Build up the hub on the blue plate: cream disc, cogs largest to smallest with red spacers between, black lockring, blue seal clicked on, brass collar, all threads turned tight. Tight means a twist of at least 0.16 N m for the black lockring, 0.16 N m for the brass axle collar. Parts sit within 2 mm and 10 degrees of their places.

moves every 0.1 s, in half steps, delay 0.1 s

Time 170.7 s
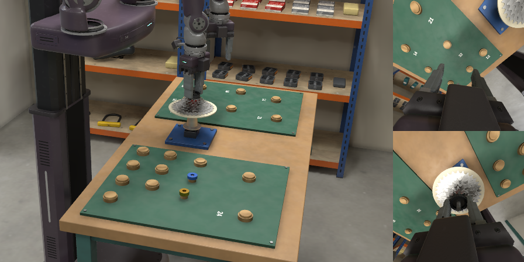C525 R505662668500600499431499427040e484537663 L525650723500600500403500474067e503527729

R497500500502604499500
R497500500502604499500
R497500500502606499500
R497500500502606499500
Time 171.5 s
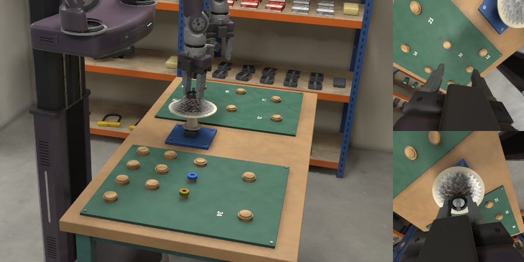C525 R505662668500600500426499567040e484538663 L525650723500600500403500474067e503527729

R497500500500562500500
R497500500500524500500
hold
hold
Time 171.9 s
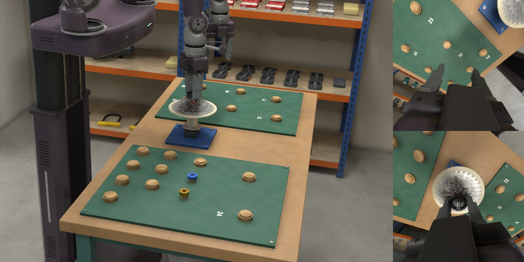C525 R505662668500600500456500590040e484538663 L525650723500600500403500474067e503527729

R497500500500498500510
hold
hold
hold
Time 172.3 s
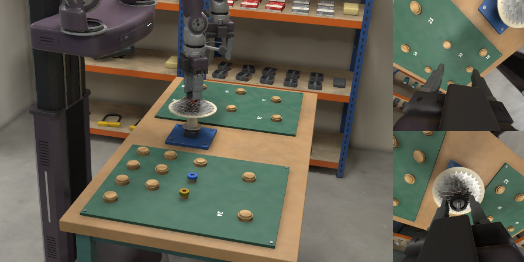C525 R505663668500600500456500590050e484538663 L525650723500600500403500474067e503527729

R499498498500492500500
R499498498500454500500
R499498498499414498500
R497498500499392498500
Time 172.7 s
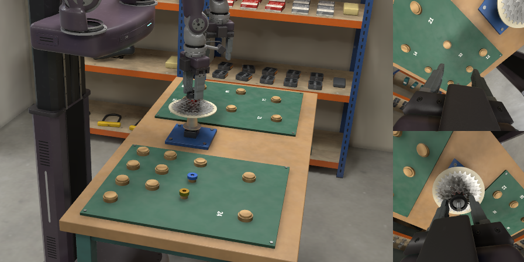C525 R505663668499600500436500577050e484538663 L525650723500600500403500474067e503527729

R497498500500390500500
R497498500500388500500
R499498498500388500500
R499498498500388500500
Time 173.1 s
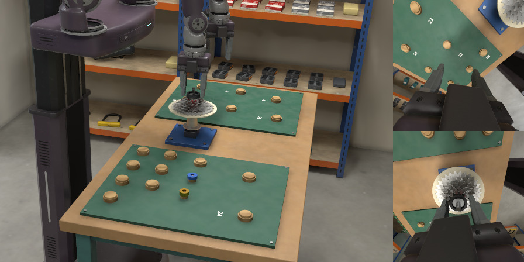C525 R505662668500600500400500506050e484538663 L525650723500600500403500474067e503527729

R497500500500388500500
R497500500500388500500
R498498501500390500500
R497498500500390500500
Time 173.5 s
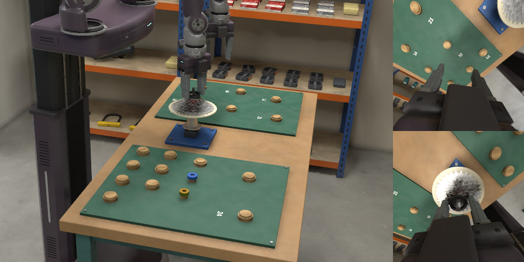C525 R505663668500600500435500424050e484538663 L525650723500600500403500474067e503527729

R497498500499388498500
R499498498497388500500
R497498500498388501500
R497500500500388500500
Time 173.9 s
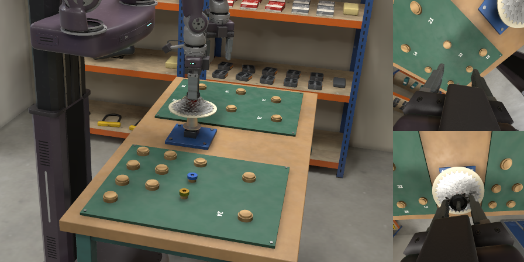C525 R505662668500600500511500401050e484538663 L525650723500600500403500474067e503527729

R497500500500388500500
R499498498500388500500
R499498498499390498500
R497498500499390498500
